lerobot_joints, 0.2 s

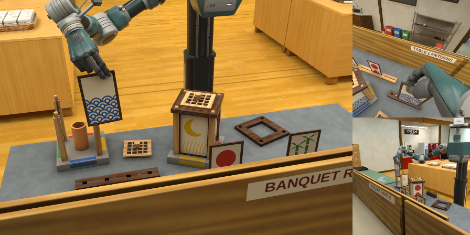R joints 22 59 18 80 82 -85 -4, 519 -481 365, 7 44 -90, 100 -1 7, 0, tips 15 40 125, 24 54 126, 7 55 125, -10 42 56, -22 42 51. Torso joints 789. Base. Camera 1522 -503 800, -83 20 -51, 23 97 0
{"j1.pos": 21.7, "j2.pos": 59.4, "j3.pos": 17.5, "j4.pos": 80.0, "j5.pos": 82.2, "j6.pos": -84.9, "j7.pos": -4.1, "grip.pos": 0, "thumb_x.pos": 15.1, "thumb_y.pos": 39.6, "thumb_z.pos": 124.9, "index_x.pos": 23.7, "index_y.pos": 54.2, "index_z.pos": 126.0, "middle_x.pos": 6.6, "middle_y.pos": 55.1, "middle_z.pos": 125.4, "ring_x.pos": -10.3, "ring_y.pos": 41.9, "ring_z.pos": 56.2, "little_x.pos": -21.8, "little_y.pos": 41.5, "little_z.pos": 51.1, "t1.pos": 788.7, "forward.pos": 0.0, "left.pos": 0.0, "turn_left.pos": 0.0}

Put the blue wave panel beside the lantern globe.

{"j1.pos": 20.5, "j2.pos": 63.1, "j3.pos": 21.9, "j4.pos": 75.7, "j5.pos": 85.2, "j6.pos": -89.0, "j7.pos": -7.8, "grip.pos": 0, "thumb_x.pos": 16.2, "thumb_y.pos": 51.0, "thumb_z.pos": 121.0, "index_x.pos": 22.7, "index_y.pos": 48.4, "index_z.pos": 123.2, "middle_x.pos": 6.2, "middle_y.pos": 50.4, "middle_z.pos": 123.5, "ring_x.pos": -10.1, "ring_y.pos": 41.7, "ring_z.pos": 56.3, "little_x.pos": -21.4, "little_y.pos": 41.5, "little_z.pos": 51.0, "t1.pos": 788.7, "forward.pos": 0.0, "left.pos": 0.0, "turn_left.pos": 0.0}
